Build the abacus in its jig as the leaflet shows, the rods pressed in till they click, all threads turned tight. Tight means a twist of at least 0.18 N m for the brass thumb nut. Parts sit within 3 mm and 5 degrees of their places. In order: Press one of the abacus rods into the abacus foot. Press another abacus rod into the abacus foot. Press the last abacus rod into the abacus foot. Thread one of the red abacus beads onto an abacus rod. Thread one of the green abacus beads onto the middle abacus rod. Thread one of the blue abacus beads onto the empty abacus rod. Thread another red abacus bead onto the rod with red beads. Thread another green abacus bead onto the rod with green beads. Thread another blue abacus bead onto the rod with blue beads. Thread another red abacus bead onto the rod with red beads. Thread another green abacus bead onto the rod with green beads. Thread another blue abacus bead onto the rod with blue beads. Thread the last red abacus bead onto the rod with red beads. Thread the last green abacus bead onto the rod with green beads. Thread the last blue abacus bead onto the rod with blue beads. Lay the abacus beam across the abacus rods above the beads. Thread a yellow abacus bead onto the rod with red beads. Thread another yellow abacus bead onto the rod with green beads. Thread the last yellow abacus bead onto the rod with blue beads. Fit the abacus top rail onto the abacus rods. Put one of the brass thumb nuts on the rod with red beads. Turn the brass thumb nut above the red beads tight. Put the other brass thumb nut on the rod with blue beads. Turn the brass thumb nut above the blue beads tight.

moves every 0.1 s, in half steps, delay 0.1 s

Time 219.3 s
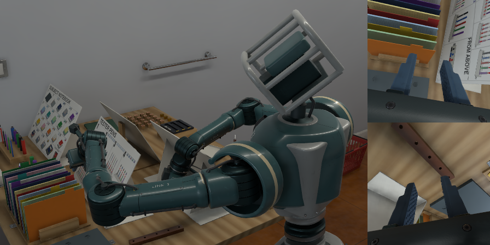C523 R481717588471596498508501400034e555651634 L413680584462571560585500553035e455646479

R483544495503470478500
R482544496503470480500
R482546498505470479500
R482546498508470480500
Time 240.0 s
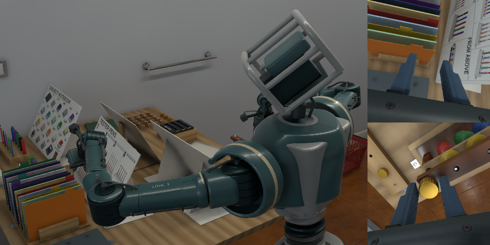C523 R577706674500600500475500597030e645638643 L413680584462571560585500553035e455646479

R501498497500492500500
R500498500500456500500
R500500500500418500500
R500502500500398500500
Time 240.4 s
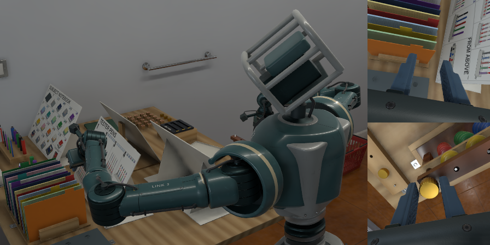C523 R577706674500600500458500591031e645638643 L413680584462571560585500553035e455646479

R500500500500394500500
R500500500500392500500
R500500500500392500500
R500500500500392500500e498494501 Le498500501
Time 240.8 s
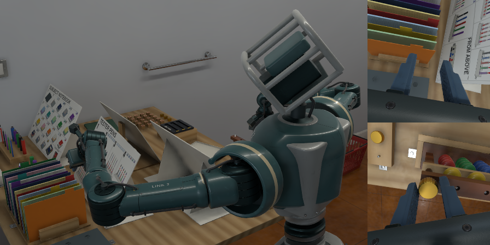C523 R577706674500600500411500546031e645639643 L413680584462571560585500553035e455646479

R500500500500394500500
R500498500500392500500
R500500500500392500500
R500500500498392501500
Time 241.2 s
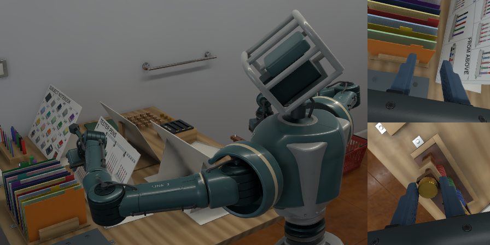C523 R577706674500600500408500462031e644638644 L413680584462571560585500553035e455646479

R500500500498392501500
R500500500500394500500
R500500500501392502500
R500500500501392502500
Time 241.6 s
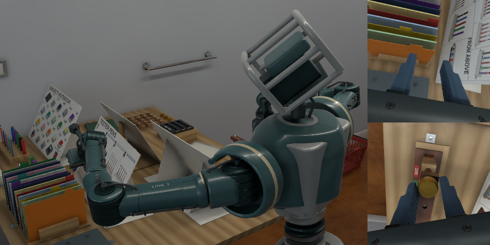C523 R577706674500600500460500408031e645638643 L413680584462571560585500553035e455646479

R500500500500394500500
R500500500500392500500
R500500500498392501500e499496503
R500502500498392501500
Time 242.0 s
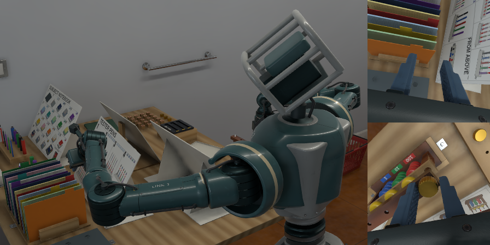C523 R577706674500600500526500403031e645639643 L413680584462571560585500553035e455646479

R500500500500392500500
R500500500500392500500
R500500500500392500500
R500500500500392500500
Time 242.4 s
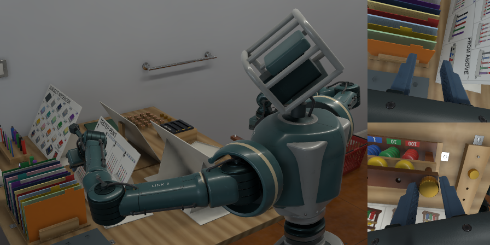C523 R577706674500600500586500449031e645638643 L413680584462571560585500553035e455645479

R500500500500400500500
R501500502500434500500
hold
R500500500
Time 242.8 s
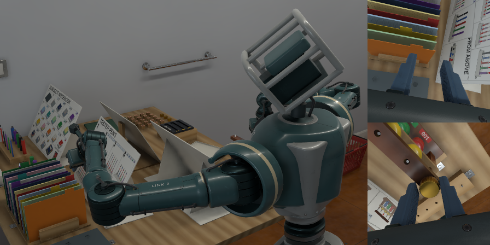C523 R577706674500600500599500512031e645639643 L413680584462571560585500553035e455645479

R500500500500500500492
hold
R500500500
hold
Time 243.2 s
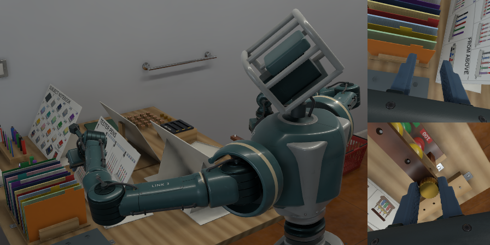C523 R577706674500600500599500514026e645639643 L413680584462571560585500553035e455645479

R499500498500508500500
R499500498500542500500
R500500500500582500500
R500500500500604500500e500494500 Le498500501
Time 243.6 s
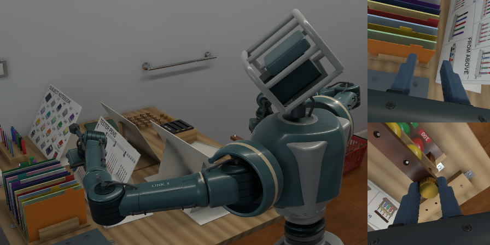C523 R577706674500600500600500502026e645639643 L413680584462571560585500553035e455645479

R500500500500606500500
R499500498500608500500
R499500498500608500500
R500500500500608500500
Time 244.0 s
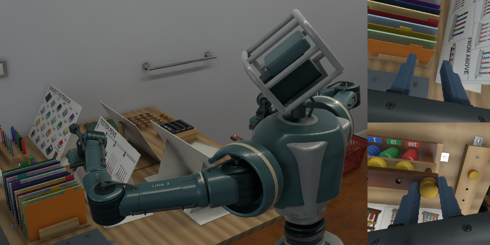C523 R577706674500600500568500426026e645638643 L413680584462571560585500553035e455645479

R500500500500608500500
R500500500500606500500
R498500501500608500500
R498500501500608500500
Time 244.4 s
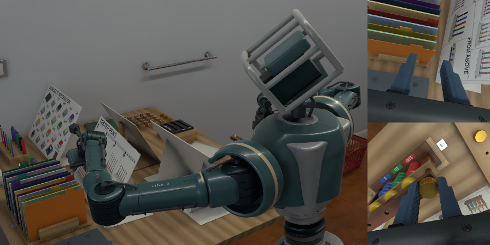C523 R577706674500600500508500400026e645638643 L413680584462571560585500553035e455645479

R498500501500608500500
R498500501500608500500
R498500501500608500500
R498500501500608500500e498494501 Le498500501
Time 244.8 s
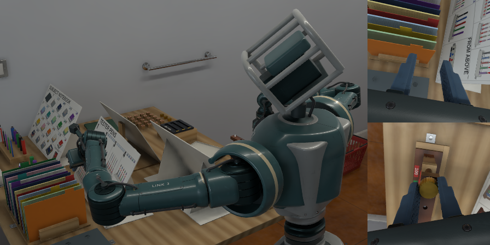C523 R577706674500600500436500423026e645639643 L413680584462571560585500553035e455645479

R498500501500606500500
R498500501500608500500
R500500500499608498500
R500500500499608498500
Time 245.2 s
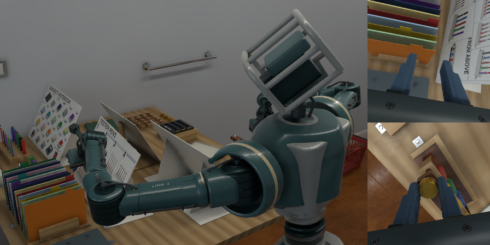C523 R577706674500600500400500499026e645638643 L413680584462571560585500553035e455645479

R500500500499608498500
R500500500502608499500
R500500500502608499500
R500500500500608500500
